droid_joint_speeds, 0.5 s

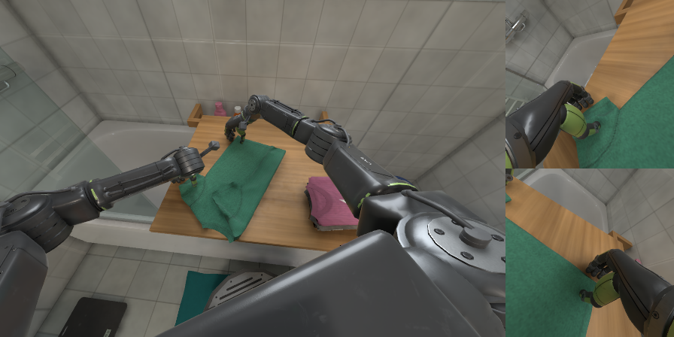R joints 67 23 -65 42 84 -52 -36, 671 -180 778, 1 -2 -100, 72 70 -1, 37, tips 15 21 124, 21 73 126, 4 73 126, -12 73 122, -28 75 110. L joints 72 17 -94 91 37 -92 106, 524 53 782, -1 0 -100, -88 -48 0, 39, tips 15 -20 124, 21 -74 125, 4 -74 126, -13 -75 122, -28 -77 109. Torso joints 366. Base. Head -22 52. Camera 94 -29 1328, 57 -23 -79, -37 -93 0

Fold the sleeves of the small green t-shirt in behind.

[-0.01, -0.02, 0.01, -0.03, 0.00, 0.01, -0.02, 0.61, 0.000, 0.000, 0.000, 0.000, 0.000, 0.000, 0.000, 0.000, 0.000, 0.000, 0.000, 0.000, 0.000, 0.000, 0.000, -0.02, -0.01, 0.00, -0.05, -0.01, 0.02, 0.00, 0.59, 0.000, 0.000, 0.000, 0.000, 0.000, 0.000, 0.000, 0.000, 0.000, 0.000, 0.000, 0.000, 0.000, 0.000, 0.000, 0.000, 0.000, 0.000, 0.000, 0.00, 0.00]
